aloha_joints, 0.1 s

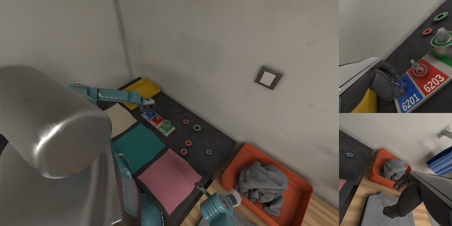R joints 101 43 -119 120 -140 64 -84, 470 -170 177, 0 0 -100, 100 0 0, 60, tips 15 9 124, 21 84 125, 4 84 125. L joints -30 63 10 106 30 -44 51, 355 521 53, 0 0 -100, -91 -42 0, 25, tips 15 -26 124, 21 -65 125, 4 -66 126. Torso joints 377. Base. Camera 205 -214 903, 24 60 -76, 93 -36 1
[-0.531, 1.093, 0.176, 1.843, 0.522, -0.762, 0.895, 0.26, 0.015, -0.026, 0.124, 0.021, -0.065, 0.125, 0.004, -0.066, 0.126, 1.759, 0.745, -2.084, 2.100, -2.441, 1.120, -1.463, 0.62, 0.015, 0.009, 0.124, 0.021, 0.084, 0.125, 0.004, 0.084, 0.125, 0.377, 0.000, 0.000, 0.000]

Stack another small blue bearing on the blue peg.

[-0.529, 1.091, 0.174, 1.842, 0.520, -0.761, 0.894, 0.10, 0.015, -0.036, 0.121, 0.021, -0.060, 0.124, 0.004, -0.061, 0.124, 1.759, 0.745, -2.084, 2.100, -2.441, 1.120, -1.463, 0.62, 0.015, 0.009, 0.124, 0.021, 0.084, 0.125, 0.004, 0.084, 0.125, 0.377, 0.000, 0.000, 0.000]
